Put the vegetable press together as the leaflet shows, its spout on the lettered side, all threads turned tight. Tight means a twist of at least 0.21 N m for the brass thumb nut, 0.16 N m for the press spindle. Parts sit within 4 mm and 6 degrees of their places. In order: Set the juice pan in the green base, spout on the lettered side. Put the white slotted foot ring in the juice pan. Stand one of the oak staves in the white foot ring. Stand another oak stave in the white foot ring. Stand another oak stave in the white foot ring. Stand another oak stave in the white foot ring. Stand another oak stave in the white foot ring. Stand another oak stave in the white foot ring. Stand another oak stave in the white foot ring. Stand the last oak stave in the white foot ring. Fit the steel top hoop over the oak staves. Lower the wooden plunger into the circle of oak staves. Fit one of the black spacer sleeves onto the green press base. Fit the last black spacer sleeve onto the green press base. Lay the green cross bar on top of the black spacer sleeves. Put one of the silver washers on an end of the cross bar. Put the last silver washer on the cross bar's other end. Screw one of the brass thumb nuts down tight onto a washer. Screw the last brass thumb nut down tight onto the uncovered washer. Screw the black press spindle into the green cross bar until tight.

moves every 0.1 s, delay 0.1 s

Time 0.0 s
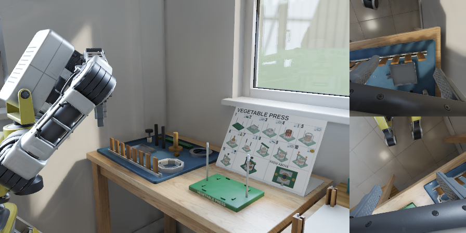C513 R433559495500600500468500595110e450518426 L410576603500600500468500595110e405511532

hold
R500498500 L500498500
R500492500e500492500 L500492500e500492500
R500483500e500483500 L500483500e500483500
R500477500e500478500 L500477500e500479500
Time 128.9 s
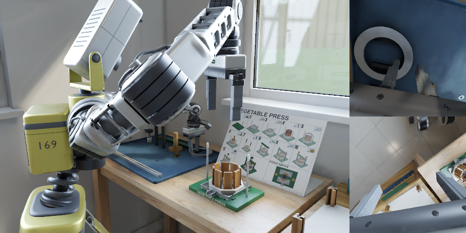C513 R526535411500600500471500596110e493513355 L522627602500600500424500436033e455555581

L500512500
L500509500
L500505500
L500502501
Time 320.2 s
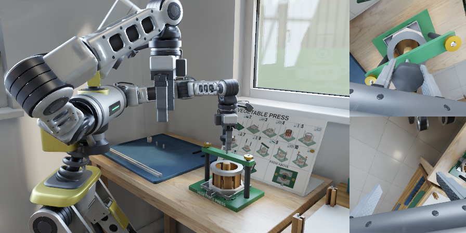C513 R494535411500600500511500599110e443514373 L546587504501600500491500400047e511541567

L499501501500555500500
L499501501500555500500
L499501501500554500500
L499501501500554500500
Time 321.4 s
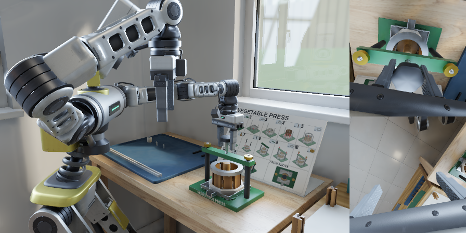C513 R494535411500600500511500599110e443514373 L546588504499600499448500585047e512543567

L500501501500554500500
L500501501500554500500
L500501501500555500500
L500501500500555500500
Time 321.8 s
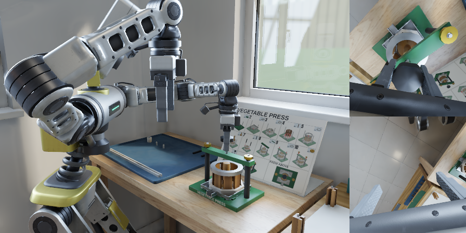C513 R494535411500600500511500599110e443514373 L546588504499600500528500596047e512543567

L500500500500550500500
L500500500500531500500
L500500500500511500500
hold
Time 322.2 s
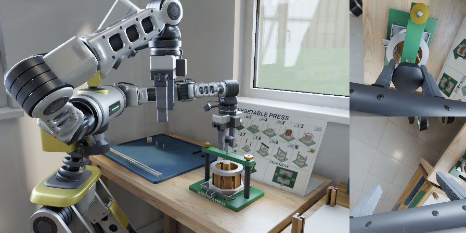C513 R494535411500600500511500599110e443514373 L546588504499600500577500564047e512544567

hold
L500500500500500500511
hold
hold
hold
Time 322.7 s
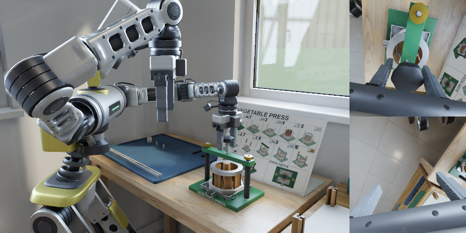C513 R494535411500600500511500599110e443514373 L546588504499600500577500563058e512544567

L500500500500496500500
L500500500500477500500
L500500500500456500500e500495500
L500500500500447500500
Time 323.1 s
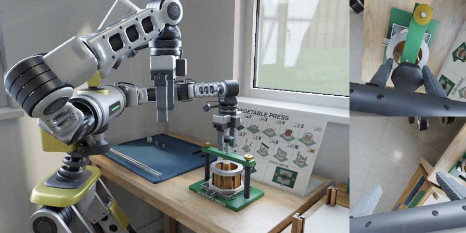C513 R494535411500600500511500599110e443514373 L546588504499600500567500574058e512544567

L500500500500446500500
L500500500500446500500
L500500500500445500500
L500500500500445500500
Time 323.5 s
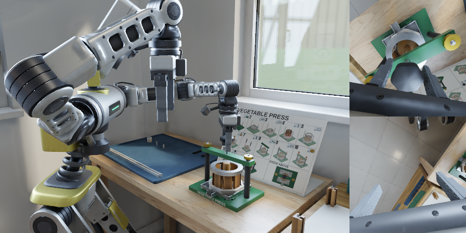C513 R494535411500600500511500599110e443514373 L546588504499600500491500600058e511542567

L500500500500446500500
L500500500500446499500
L500500500500446499500
L500500500500446500500
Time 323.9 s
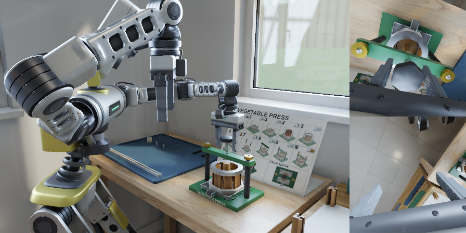C513 R494535411500600500511500599110e443514373 L546588504500600500420500560058e511542567

L500500500500445500500
L500500500500445500500
L500500500500446500500
L500500500500446500500
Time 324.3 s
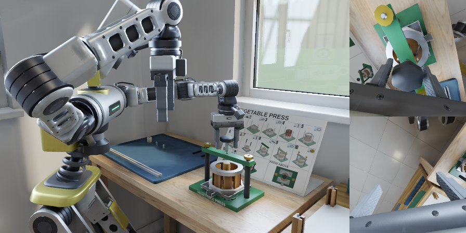C513 R494535411500600500511500599110e443514373 L546588504500600500402500481058e511542567

L500500500500446500500
L500500500500446500500
L500500500500445500500
L500500500500445500500
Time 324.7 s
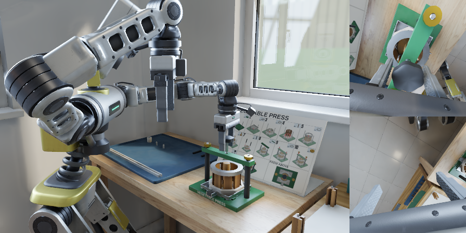C513 R494535411500600500511500599110e443514373 L546588504500600500448500415058e511542567

L500500500500446500500
L500500500500446500500e500494499
L500500500500446500500
L500500500500446500500
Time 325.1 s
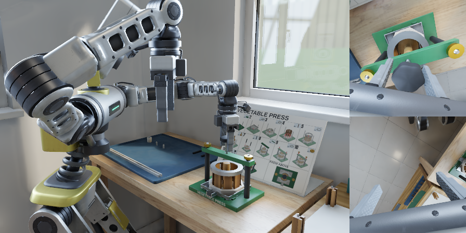C513 R494535411500600500511500599110e443514373 L546588504500600500529500404058e511541567

L500500500500445500500
L500500500501445500500
L500500500500446500500
L500500500500446500500
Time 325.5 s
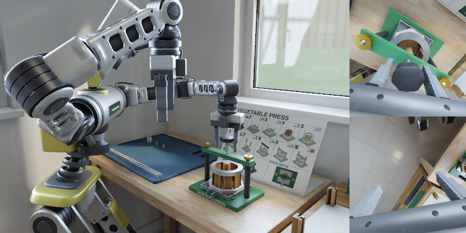C513 R494535411500600500511500599110e443514373 L546588504500600501590500457058e511540567

L500500500500449500500
L500500500500469500500
L500500500500490500500
hold
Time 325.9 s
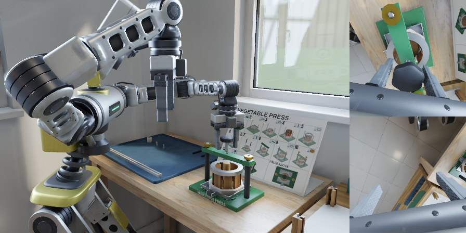C513 R494535411500600500511500599110e443514373 L546588504500600501597500524058e511540567

L500500500500500500500
hold
L500500500500500500460
L500500500500500500460
L500500500500500500460
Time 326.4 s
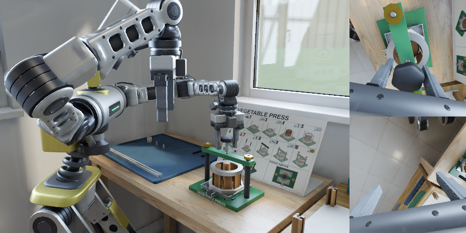C513 R494535411500600500511500599110e443514373 L546588504500600501597500525048e511540567

L500500500500500500490
L500500500500504500490
L500500500500523500490
L500500500500544500500
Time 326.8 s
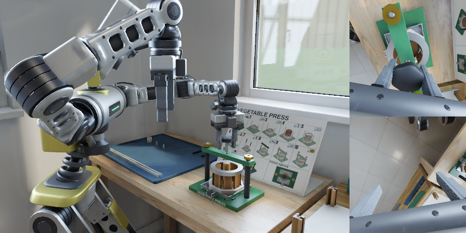C513 R494535411500600500511500599110e443514373 L546588504500600501598500518047e511540567

L500500500500553500500
L500500500500554500500
L499500500500554500500
L499500500500555500500
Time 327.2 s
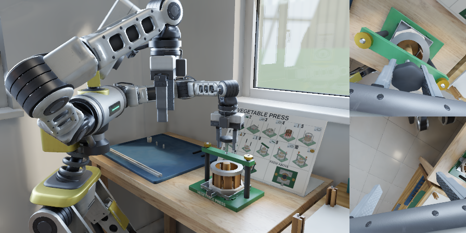C513 R494535411500600500511500599110e443514373 L546588504500600501582500442047e511541567

L499500500500555500500
L499500500500554500500
L499500500500554500500
L499500500500555500500
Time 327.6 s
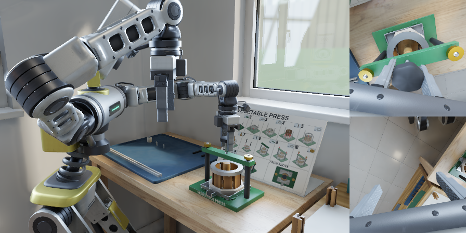C513 R494535411500600500511500599110e443514373 L546588504501600500512500401047e511542567

L499500501500555500500
L499500501500555500500
L499500501500554500500
L499500501500554500500
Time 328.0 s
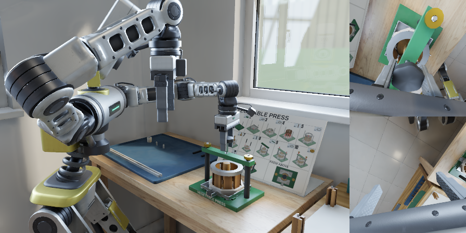C513 R494535411500600500511500599110e443514373 L546589504501600500434500425047e511542567

L499500501500555500500
L499500501500555500500
L499500501500554500500
L499500501500554500500
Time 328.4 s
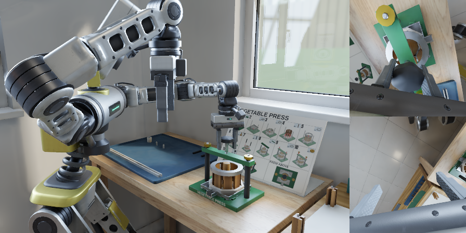C513 R494535411500600500511500599110e443514373 L546589504500600499400500498047e511543567

L500500501500555500500
L500500501500555500500
L500500501500554500500
L500500501500554500500
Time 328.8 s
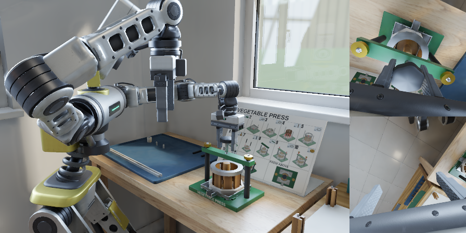C513 R494535411500600500511500599110e443514373 L546589504500600499432500573047e511544567

L500500501500554500500
L500500501500554500500e500497500
L500500501500555500500
L500500501500555500500
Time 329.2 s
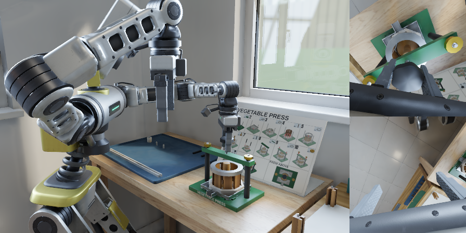C513 R494535411500600500511500599110e443514373 L546589504499600500508500600047e512543567

L500500500500554500500
L500500500500550500500
L500500500500532500500
hold
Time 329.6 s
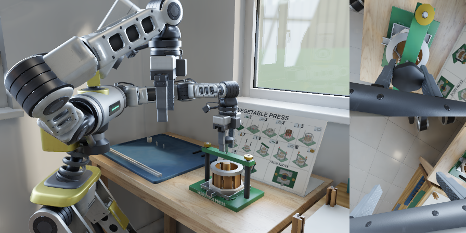C513 R494535411500600500511500599110e443514373 L546589504500600500574500567047e512543567

hold
hold
L500500500500500500511
hold
hold
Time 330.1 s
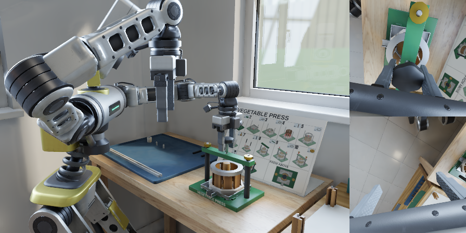C513 R494535411500600500511500599110e443514373 L546589504500600500577500563057e512543567

hold
L500500500500488500500
L500500500500466500500
L500500500500452500500
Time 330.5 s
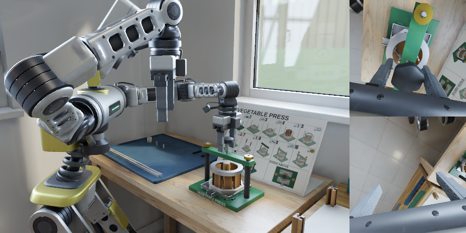C513 R494535411500600500511500599110e443514373 L546589504500600500567500574058e512543567

L500500500500448500500
L500500500500447500500
L500500500500447500500
L500500500500447500500
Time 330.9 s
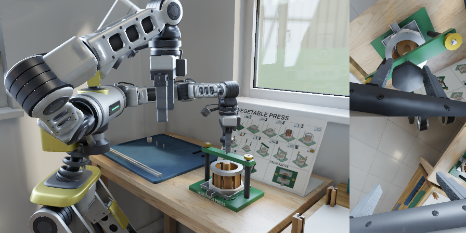C513 R494535411500600500511500599110e443514373 L546589504499600500494500600058e512544567

L500500500500447500500
L500500500500447500500
L500500500500447500500
L500500500500447499500e499497503
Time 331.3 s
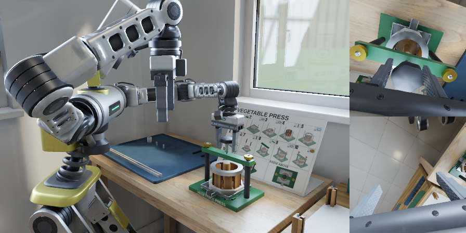C513 R494535411500600500511500599110e443514373 L546589504499600500423500564058e512544567

L500500500500447499500
L500499500500459500500
L500500500500481500500
hold
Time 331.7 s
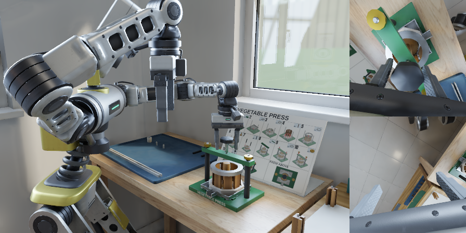C513 R494535411500600500511500599110e443513373 L546589504500600500400500502058e511543567

hold
L500500500500500500460
L500500500500500500460
L499500500500500501460
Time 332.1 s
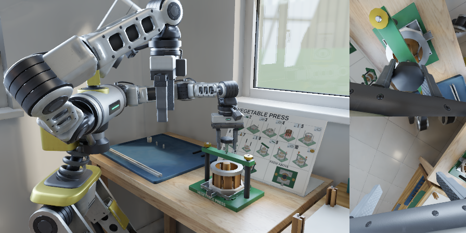C513 R494535411500600500511500599110e443513373 L546589504501600500400501501047e511543567

L499500500500500500490
L499500500500504500490
L499500500500522501490
L499500500500542501500
L499500500500551501500
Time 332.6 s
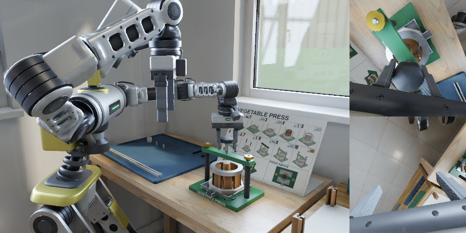C513 R494535411500600500511500599110e443513373 L546589504501600500401501515046e511543567

L499500500500552501500
L499500500500552501500
L499500500500552500500
L499500500500552500500
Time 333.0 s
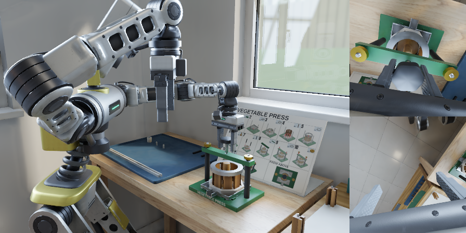C513 R494535411500600500511500599110e443513373 L546589504500600499440501580046e511543567

L499500500500552500500
L499500501500552500500
L499500501500552500500
L499500501500552500500
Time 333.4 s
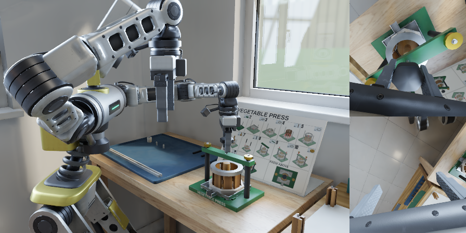C513 R494535411500600500511500599110e443513373 L546589504499600499515501599046e512544567

L500500501500550500500
L500500500500533500500
hold
L500500500500502500490
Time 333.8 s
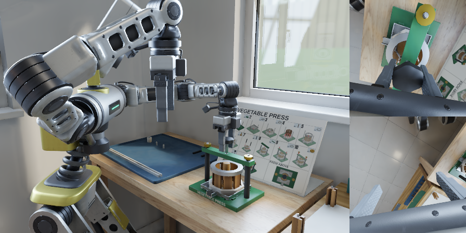C513 R494535411500600500511500599110e443513373 L546589504499600500572500570046e512544567

L500500500500501500490
L500500500500501500490
hold
hold
L500500500500501500512
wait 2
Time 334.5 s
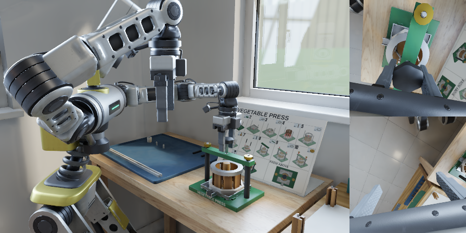C513 R494535411500600500511500599110e443513373 L546589504499600500572500569057e512544567

hold
L500493500
L500481500
L500473500
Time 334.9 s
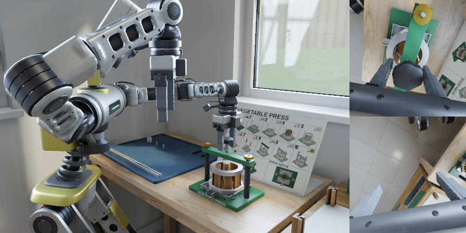C513 R494535411500600500511500599110e443513373 L546587504499600500573500569058e512543567

L500471500500499500500
L496472502
L489476505500501500500e496485507
L478479509e492480517
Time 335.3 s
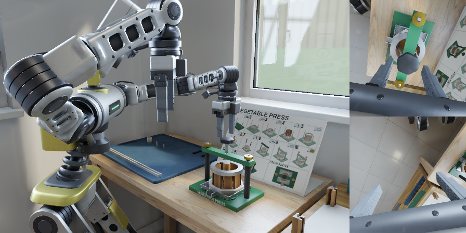C513 R494535411500600500511500599110e443513373 L544574505499600500572500569058e511537566

L468481514e490483524
L463487516e490491526
L464495516
L471502513
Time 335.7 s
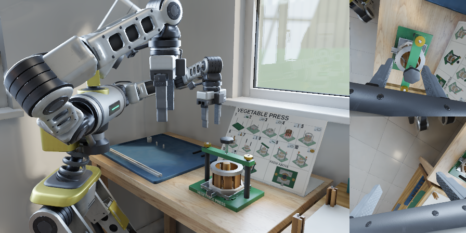C513 R494535411500600500511500599110e443514373 L530568511500600500573500568058e507531575

L481508509
L489510505
hold
hold
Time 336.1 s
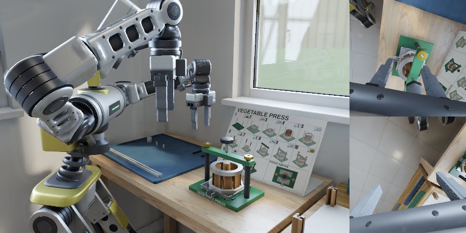C513 R494535411500600500511500599110e443514373 L523570514500600500573500568058e505532581

hold
hold
hold
hold
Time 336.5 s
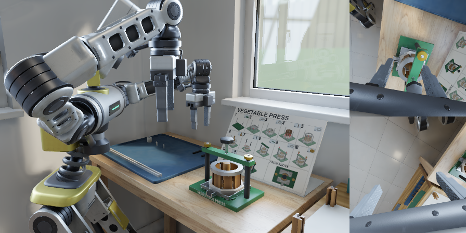C513 R494535411500600500511500599110e443514373 L523570514499600500573500568058e505532581

hold
hold
hold
hold
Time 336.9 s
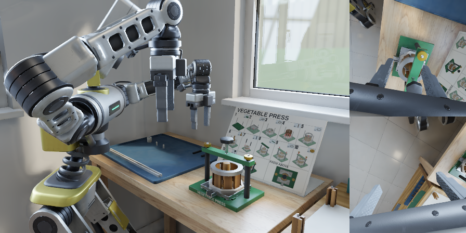C513 R494535411500600500511500599110e443514373 L523570514499600500573500568058e505532581

done
